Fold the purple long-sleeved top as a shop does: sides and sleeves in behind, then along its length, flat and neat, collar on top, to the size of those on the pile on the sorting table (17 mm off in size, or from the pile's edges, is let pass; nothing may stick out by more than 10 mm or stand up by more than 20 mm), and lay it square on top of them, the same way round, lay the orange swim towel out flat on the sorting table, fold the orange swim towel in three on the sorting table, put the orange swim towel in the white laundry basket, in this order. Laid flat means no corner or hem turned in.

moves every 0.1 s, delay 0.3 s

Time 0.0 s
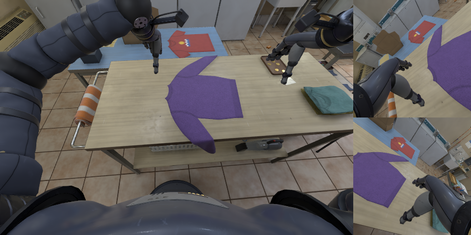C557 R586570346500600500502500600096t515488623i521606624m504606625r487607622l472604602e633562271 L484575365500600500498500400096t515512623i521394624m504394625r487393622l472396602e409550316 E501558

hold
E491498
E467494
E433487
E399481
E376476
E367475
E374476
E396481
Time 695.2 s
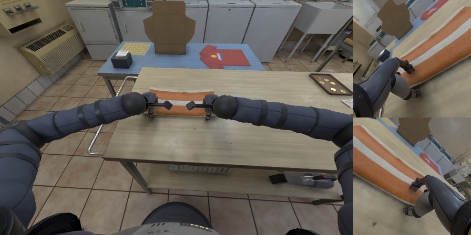C550 R537613356501598518506482598056t515511625i524582626m506583625r490540566l479539559e612566296 L475613359501598517494517402056t515489625i524418625m506417626r490460566l479461560e396578301 E503550

R500502503498499500500t500513500i500489500m500488500 L500502502t500489500i500512500m500513500
R501502505499500500500i500488500m500488500 L500502504i500512500
R500501505501500500500t500511500i500488500m500488500 L500502505501500500500t500489500i500512500m500512500
R500501504503500500500t500505499i500495499m500497499 L500502504503500500500t500496500i500506500
R500501503504500499500t501516495i499490497m500492497r500500498l500501498 L500502503504500500500t500496500i500504500
R500501502503500499500t502526491i498486496m500487495r500500497l501500497 L500502503503500500500t501494498i499504499m500504498
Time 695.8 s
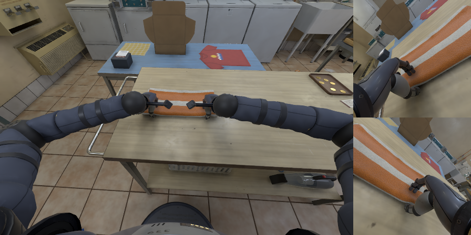C550 R537613357501599516506484599042t515519625i524576626m506576625r490540566l479539559e611566296 L475613360501599517494517402043t515483625i524425626m506425626r490460566l479461560e396578302 E503550

R500501503503500500500t502525491i498486496m499487496l501501497 L500502503503500500500t502483496i499509498m500509497r500499498l500500498
R501502503503500500500t502515495r500500497l501501497 L500502503503500500500t502477493i499512497m500512496r500500497l501500497
R501502502503500500500t501508498i500493499m500494499r500500497 L500501502503500500500t501484495m500509497r500500497
R500501501503500500500t501503500i500495500m500497500l500500498 L500501501503500500500t500491498i499506499m499505499r500500497l501499497
R500502501502500500500t501500501i500497500m500498500r500500497l500500498 Lt499498500i499502500m499503500r500500497
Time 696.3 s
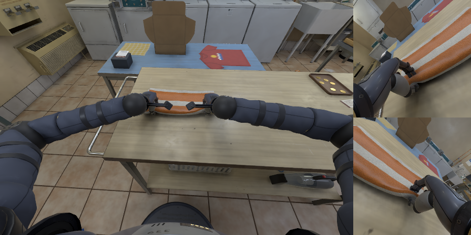C550 R537613359502598522505478597006t516541620i523561624m506562622r490540563l479539557e611567296 L475613362501597522494522403021t516471623i523435625m506435625r490460566l478461559e396579301 E503550

R500502502t500499501m500498500l500500498 Lt499500500i500501500m500502500r500500497l500500498
Rt500498502i500498500m500499501r500501497l500501498 Lt499500500r500500497l500500498
Rt500497501i500499500r500501499 Lt499501501m500501500r500499498l500499498
Rt500497501m500500501r500502500l500501500 Lt499501501l500499499
Rr500501502l500499502 Lt499502501i500500501m500500501r500499501l500500501
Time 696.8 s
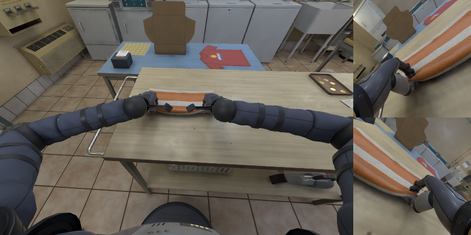C550 R537613360502596526505474596007t515538622i523560625m506561623r490540559l479540553e611568296 L475613363501596526494526404011t516465623i523439625m506440624r490460561l479460555e396580301 E503550

Rr500500503l500499503 Lr500500502l500501502
Rt500499501i500500501m500501501r500499503 Lr500500503l500501503
R500501500t500498501r500499503l501499502 Lt499499500i500501500m500501500r500500503
Rl501499502 Ll500500502
Rt500500501r500500502 Lr500500502
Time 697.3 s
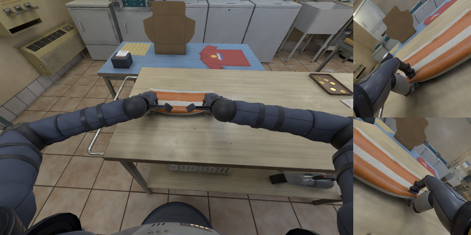C550 R537613360502596526505474596010t515534623i523560625m506560624r490542559l478541554e611568296 L475613363501596526494526404014t516469624i523440625m506440625r490459559l479460554e396579301 E503550

Rt500501500i500499500m500499500l500500502 Ll501500502
R500501501t501511497i500495498m500495498l500500501 L500502501t500489497i499505498m500505498l501500501
R500502502t502523491i499488496m500489496r500500498l500501499 L500502502t502478492i498511496m499511496r500500498l500500499
R500502503t504532485i497483493m499485493r500500497l500500498 L500502503500500500500t503468485i497516493m499516492l500500498
R500502503t504530485m499485493l501501498 L500502503t503469485i498516493r499500497l501500498
Rt504530485r500500497l501501498 Li498515494r499500497l501499498
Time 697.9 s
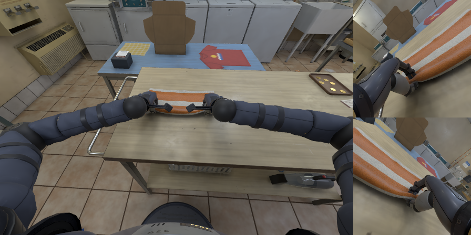C550 R537613360502596526505474596011t515533624i523559626m506560625r490541563l479539557e611568296 L475613363501596526494526404014t516469624i523440625m506440625r490459564l479461558e396579301 E503550

Ri498484493l501501498 Ll501499498
Rt504530485m499486493r500500497l500500498 L500502501i497515494m498515493r500499497l500500498
Ri498483493l500500498 Lt503470486i497516494l500500498
Rr499501498l500500498 Lr500499497l500500498
Rt504531485m498485493l500501498 Lm501516493l500499498
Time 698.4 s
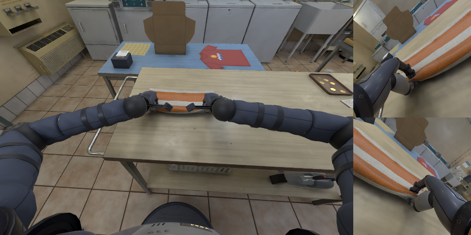C550 R537613361502596526505474596004t515538623i522557625m507557624r491541559l479541554e611568296 L475613364501596527494527404005t516463623i523443624m507443624r490459560l479460555e396580301 E503550

Lt505469485i499517493r500499498
Rr500501499l500501499 Lm500516492l500499499
Ri497483493 Lt503468485i497517493m496516492r500499499
Rr500501499 Lt502467484
R501499501501500500500m501485492r500501499 L500500501501500500500
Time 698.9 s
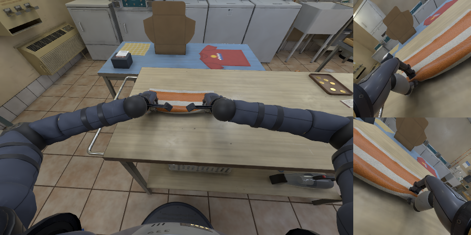C550 R537613361502596526505474596004t515538623i523557625m504557624r490542557l478541551e611568296 L475613364501596527494527404005t517464623i524444625m509444624r490458556l478459551e396580301 E503550

R501495502503500500500 L500496501502500499500i497517492
R501489503505501500500 L500490502504500499500
R501484503506501500500t504532484i497482492e502494500 L500484503507500500500
R500481502507500500500m498484492e500492501 L500481503508500500500
R500480502507500499500 L500481503507500499500
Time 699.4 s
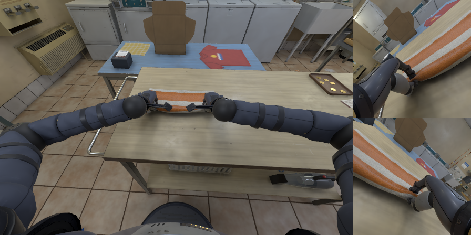C550 R537612361502596529505471596003t515538623i523557625m507557624r490543556l478542551e611568295 L475612364502596529494529404005t517464623i523444625m509445625r490457556l478459551e396579300 E503550

R500481502507500499500 L499481503507500499500
R500481503507500500500 L499480504507500500500
R500481503507500500500 L500480504507500500500e500492503
R500480503507500500500 L501480503507500500500i497518492
R500483503506500499500 L500484502505500500500m495517491
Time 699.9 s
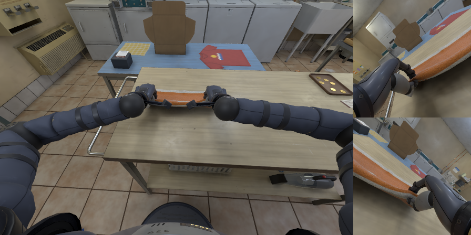C550 R537602363503591541506459591003t517538623i525557625m509557625r490543556l478542551e612565295 L475602366503591541495541409004t517464623i523444625m509444625r490457556l478459551e395578300 E503550

R500488502504500499500 L500488502504500499500t502467484
R500493501502500500500 L500493502i494517493
L500498501501500500500
hold
Lt502466484i495518492m495518491
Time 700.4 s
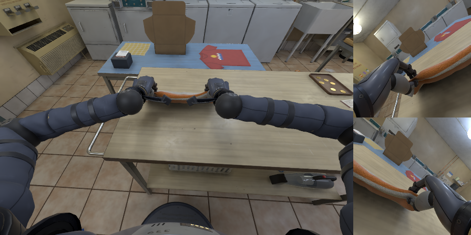C550 R537593364503587549505451587003t517539623i525557625m509557625r490543556l478542551e612563295 L475593368504587549495549413004t518464623i527445625m510444626r490457556l478459551e394575301 E503550

hold
hold
Li495519492m498519489
Lt503465483
R500498500501500500500 L500498500501500500500
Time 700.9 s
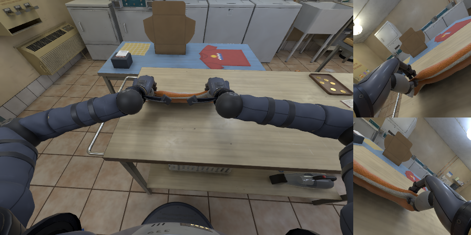C550 R537593365503587550506450587003t517539623i525557625m509557625r490543556l478542551e613563295 L475593368503587550495550413004t517464624i525444626m506444626r490457556l478459551e394575301 E503550

R500493501504500500500 L500493501504500500500m499519489
R500486502507500500500e501495500 L500486502507499500500i491515493
R500481503510500499500 L500480503509499499500
R500477505511499499500 L501476504511500499500i493517492
R500476505512499499500 L501475505512500500500i498520491
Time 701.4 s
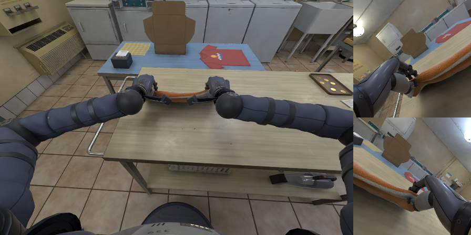C550 R537592365503586552506448585003t517539623i525557625m509558625r490543556l478542551e613563295 L475592368503586552495552415003t517464624i529447625m506445626r490457556l478459551e394575301 E503550

R501474506512500499500m496483491 L501474506513500500500
R501473506512500500500e500494501 L501474506513500499500e500494502
R500473506512500500500e500493501 L500473506512500499500e499494502
R500472506513500499500e500495501 L499472507512500499500e501495502
R501474506511500499500e499495501 L500474506511500499500
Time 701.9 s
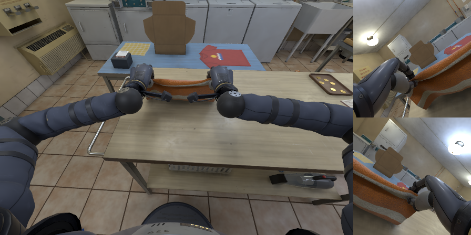C550 R537578368504572569504431572003t516539623i525557625m506558626r490543556l478542551e613561295 L476578372504572569496569428004t515463624i518444626m506445626r490457556l478459551e395575302 E503550

R501480505509500500500 L500479505509500500500
R501487503506500500500 L500486503506500500500
R500494501
hold
hold
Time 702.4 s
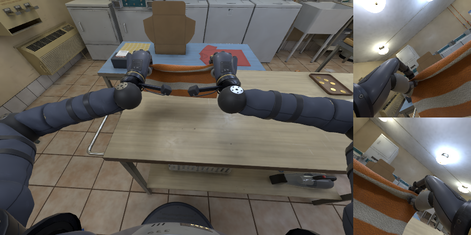C550 R538565372505558581503419558003t515540623i525557625m503557625r490543556l478542551e613558296 L476565375505558581496581442003t515463624i518444626m506445626r490457556l478459551e395572303 E503550

hold
hold
hold
hold
hold
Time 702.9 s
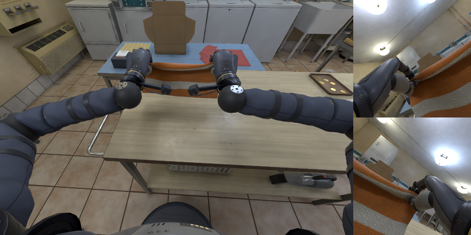C550 R538564372505557582503418557003t515540623i525557626m503558625r490543556l478542551e613558296 L476564376505558582497582443003t515463624i518444626m506445626r490457556l478459551e395572303 E503550

hold
B500500501
B497500507
B491500518
B484500531
